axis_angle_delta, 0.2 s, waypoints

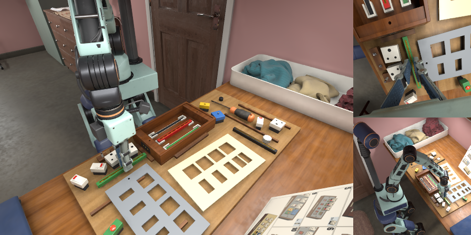R 415 -139 832, 1 1 -100, 99 13 1, 11. Base. Camera 802 -225 1278, -65 45 -61, 58 82 -1

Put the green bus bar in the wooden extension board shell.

position: -0.3 5.0 5.6; rotation: -0.46 0.88 -0.11 0.7; gripper: 0.0
base: 0.0 0.0 0.0
